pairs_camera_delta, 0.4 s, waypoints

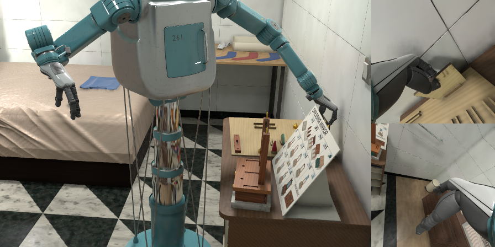R -354 -45 1263, -1 92 38, 65 30 -70, 96, tips 15 -12 123, 21 106 124, 4 106 125. L 630 3 1898, -1 93 38, -100 -4 7, 2, tips 15 -37 124, 24 -53 125, 6 -53 125. Base. Camera 832, 1 -93 -38

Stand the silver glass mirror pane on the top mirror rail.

R: position x=+0 y=+0 z=+0 thumb thumb_x=+0 thumb_y=+0 thumb_z=+0 index index_x=+0 index_y=+0 index_z=+0 | L: position x=-3 y=-95 z=-80 rotation rx=+0.0 ry=+1.7 rz=+0.3 grip=-2 thumb thumb_x=+1 thumb_y=-11 thumb_z=-4 index index_x=-1 index_y=+5 index_z=-2 middle middle_x=+0 middle_y=+6 middle_z=-3 | base forward=+0 left=+0 turn_left=+0.0
